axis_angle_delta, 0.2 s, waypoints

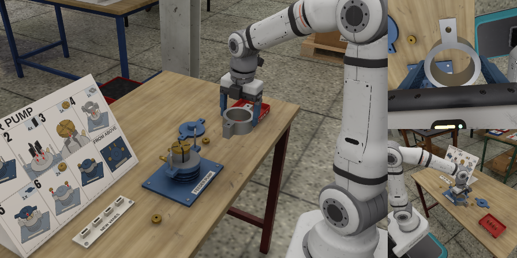R 404 -218 154, 0 -1 -100, -99 12 0, 92. Camera 113 694 725, 36 -76 -55, -90 -44 0

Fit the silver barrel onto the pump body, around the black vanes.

position: 3.1 4.4 2.5; rotation: 0.70 -0.08 0.71 0.6; gripper: 8.2
